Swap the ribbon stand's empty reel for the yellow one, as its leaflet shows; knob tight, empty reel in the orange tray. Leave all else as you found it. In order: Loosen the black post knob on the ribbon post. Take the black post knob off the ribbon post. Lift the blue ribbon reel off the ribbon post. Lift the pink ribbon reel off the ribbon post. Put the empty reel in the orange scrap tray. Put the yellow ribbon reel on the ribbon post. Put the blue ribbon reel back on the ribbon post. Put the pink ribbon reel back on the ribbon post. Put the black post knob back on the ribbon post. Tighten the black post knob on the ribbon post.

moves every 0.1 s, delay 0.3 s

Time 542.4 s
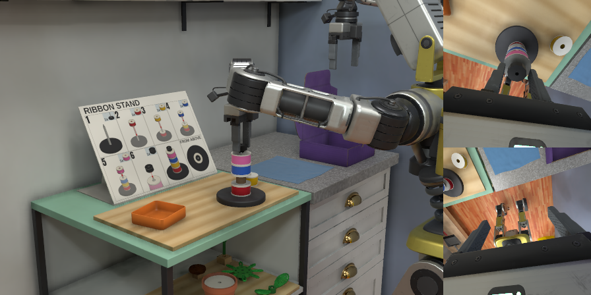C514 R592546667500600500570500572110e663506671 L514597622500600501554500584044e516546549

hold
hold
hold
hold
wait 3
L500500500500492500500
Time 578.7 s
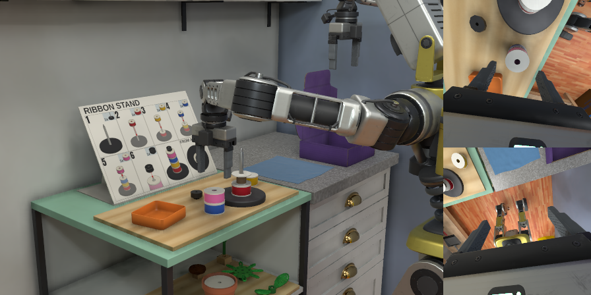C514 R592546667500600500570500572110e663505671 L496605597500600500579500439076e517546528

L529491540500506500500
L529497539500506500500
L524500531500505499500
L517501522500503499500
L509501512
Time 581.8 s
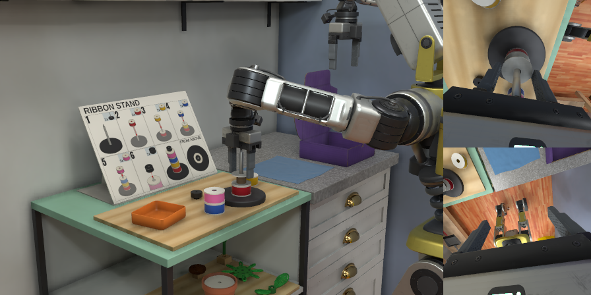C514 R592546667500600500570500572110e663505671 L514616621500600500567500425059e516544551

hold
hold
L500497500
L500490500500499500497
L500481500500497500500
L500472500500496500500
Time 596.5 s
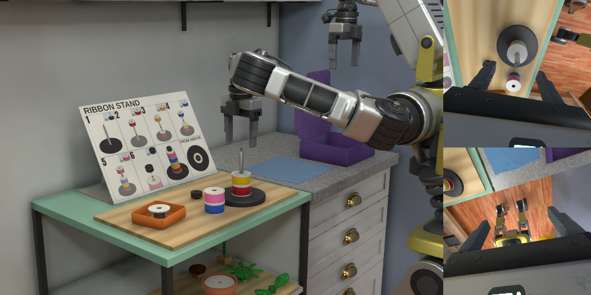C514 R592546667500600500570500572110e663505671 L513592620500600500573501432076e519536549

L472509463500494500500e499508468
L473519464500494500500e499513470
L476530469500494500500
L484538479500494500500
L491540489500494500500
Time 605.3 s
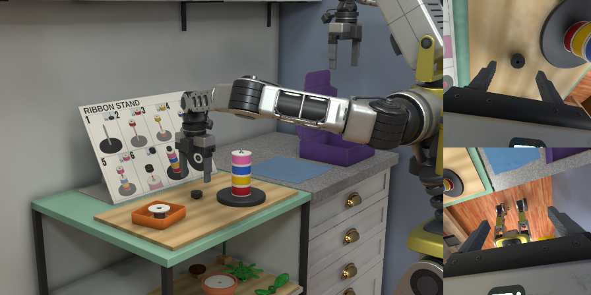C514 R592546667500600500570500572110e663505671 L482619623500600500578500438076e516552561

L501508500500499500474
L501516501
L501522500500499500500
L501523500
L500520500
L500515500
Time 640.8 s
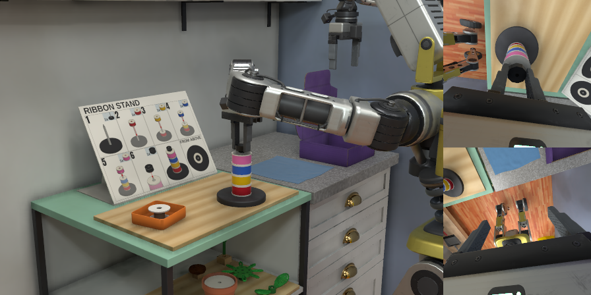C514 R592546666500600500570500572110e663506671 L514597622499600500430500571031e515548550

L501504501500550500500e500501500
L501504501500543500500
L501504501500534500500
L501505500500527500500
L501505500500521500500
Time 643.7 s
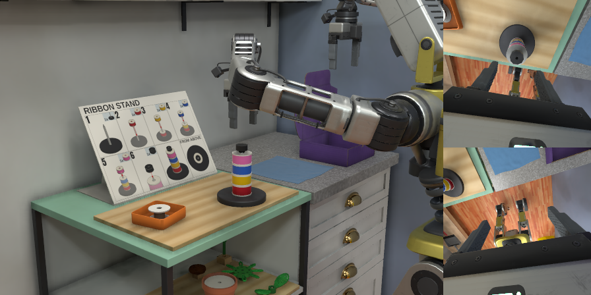C514 R592546667500600500570500572110e663506671 L516579621500600500569500572070e517543552

L510500496
hold
hold
hold
L500501500
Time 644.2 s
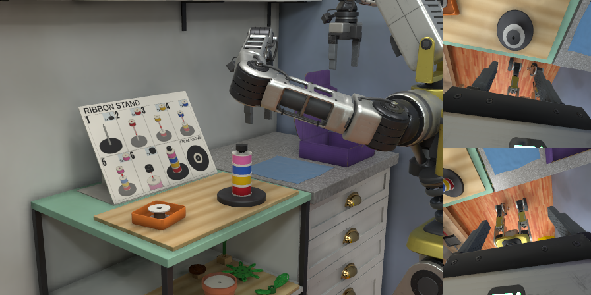C514 R592546667500600500570500572110e663506671 L526576618499600500569501572070e517541549

hold
hold
hold
hold
hold
hold
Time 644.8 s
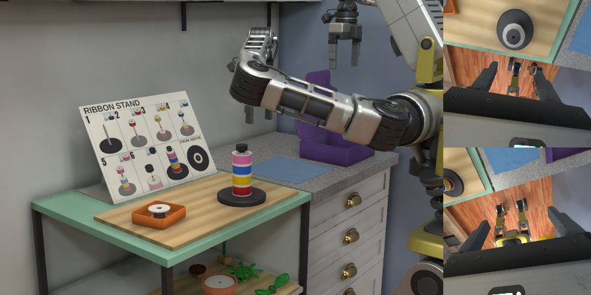C514 R592546667500600500570500572110e663506671 L526576618500600500569500572070e517541549

hold
hold
hold
hold
hold
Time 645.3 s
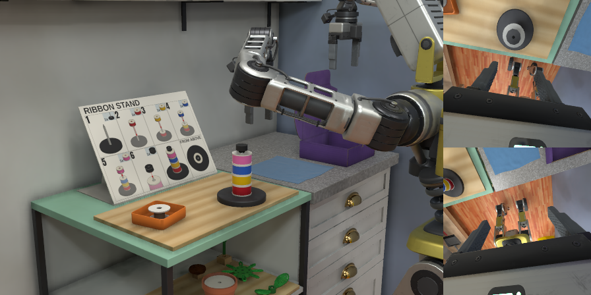C514 R592546667500600500570500572110e663506671 L526576618500600500569500572070e517541549

done
